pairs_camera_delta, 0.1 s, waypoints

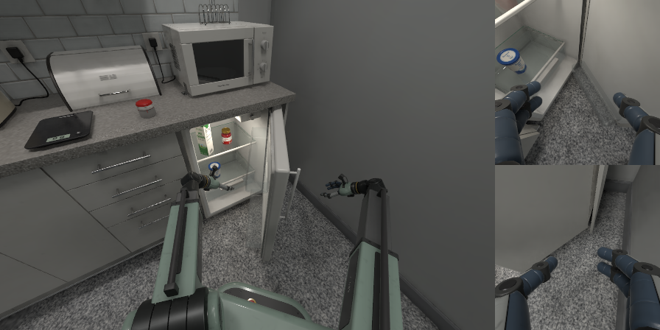R 438 142 984, -53 19 82, 67 -50 55, 54, tips 0 -36 146, 12 35 147, -12 35 147. L -130 97 936, 40 14 90, 82 37 -43, 99, tips 0 59 145, 12 -58 147, -12 -58 147. Camera 1254, 0 -74 -67

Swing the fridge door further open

R: position x=+0 y=+17 z=+14 grip=+1 thumb thumb_x=+0 thumb_y=+0 thumb_z=+0 index index_x=+0 index_y=+0 index_z=+0 middle middle_x=+0 middle_y=+0 middle_z=+0 | L: position x=+0 y=+16 z=+15 rotation rx=-0.6 ry=-0.1 rz=+0.1 grip=+1 thumb thumb_x=+0 thumb_y=+0 thumb_z=+0 index index_x=+0 index_y=-1 index_z=-1 middle middle_x=+0 middle_y=-1 middle_z=-1
